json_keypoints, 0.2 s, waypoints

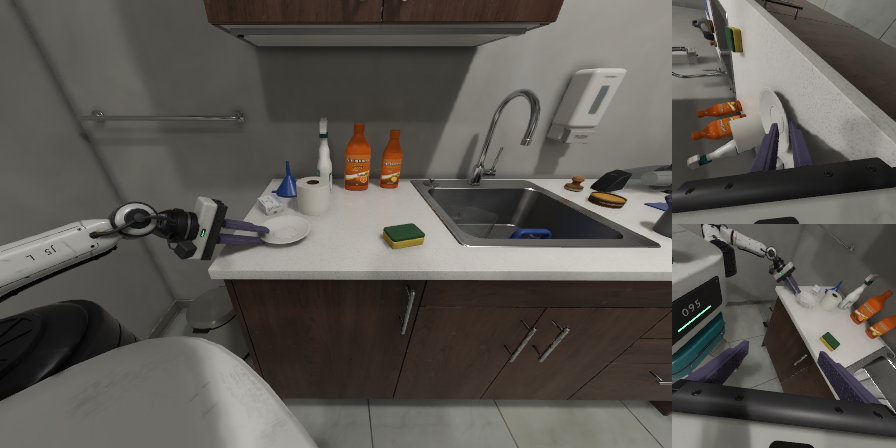R 374 -38 268, -5 76 -65, 95 24 21, 128. L 341 555 27, 86 -2 -51, -51 1 -86, 20. Camera 133 64 359, 60 61 -52, 71 -70 0
{"right": {"points": [379.7, -128.6, 346.4, 304.0, -55.2, 252.8, 444.5, -20.3, 283.5]}, "left": {"points": [238.4, 556.9, 88.1, 331.3, 554.9, 9.5, 351.7, 554.3, 43.8]}}

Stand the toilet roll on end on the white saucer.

{"right": {"points": [379.7, -128.4, 346.4, 304.0, -55.1, 252.8, 444.5, -20.2, 283.5]}, "left": {"points": [232.8, 556.9, 89.8, 325.5, 554.9, 11.1, 346.0, 554.4, 45.3]}}
